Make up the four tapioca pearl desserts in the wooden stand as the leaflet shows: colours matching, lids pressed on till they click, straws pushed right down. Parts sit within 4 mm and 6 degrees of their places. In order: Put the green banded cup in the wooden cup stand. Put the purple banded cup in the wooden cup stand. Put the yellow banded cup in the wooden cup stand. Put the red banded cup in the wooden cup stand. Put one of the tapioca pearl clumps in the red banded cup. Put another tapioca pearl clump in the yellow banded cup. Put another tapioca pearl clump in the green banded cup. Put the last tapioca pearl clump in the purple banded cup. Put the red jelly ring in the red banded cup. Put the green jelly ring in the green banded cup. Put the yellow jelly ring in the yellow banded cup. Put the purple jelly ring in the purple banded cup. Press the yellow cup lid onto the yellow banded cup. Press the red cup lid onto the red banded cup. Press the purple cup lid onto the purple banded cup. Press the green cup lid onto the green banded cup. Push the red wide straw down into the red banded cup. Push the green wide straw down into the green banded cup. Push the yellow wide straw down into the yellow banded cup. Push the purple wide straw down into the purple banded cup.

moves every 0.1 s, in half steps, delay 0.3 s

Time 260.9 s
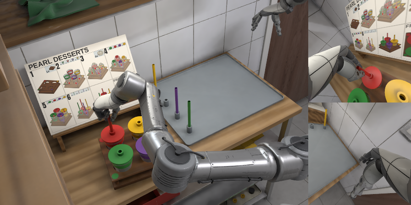C542 R616715596500600500420500560103t509490633i525612635m506613635r489613631e713698561 L441723474496600506598505480000t517461634i517438635m507451568r489454560e501679381

L501506506t498491497
L503504500t498491497
L502498497t498491497
Lt498492497
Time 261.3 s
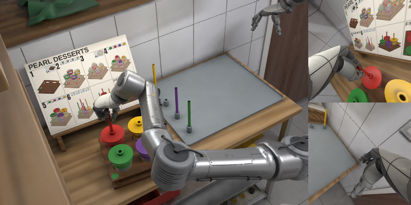C542 R616715596500600500420500560103t509490633i525612635m506613635r489613631e713698561 L441724476497600500598503480000t517461634i517438635m507451568r489454560e500679385

Lt498492497
Lt498491498
Lt498491498
Lt498491498
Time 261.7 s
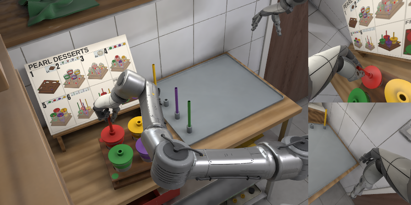C542 R616715596500600500420500560103t509490633i525612635m506613635r489613631e713698561 L441725475497600500598503480000t517461634i517438635m507451568r489454560e500679385

Lt499496499i501504499
Lt500500499i500501500
Lt500501500i500499500
hold
Lt500501500i500499500
Li500499500
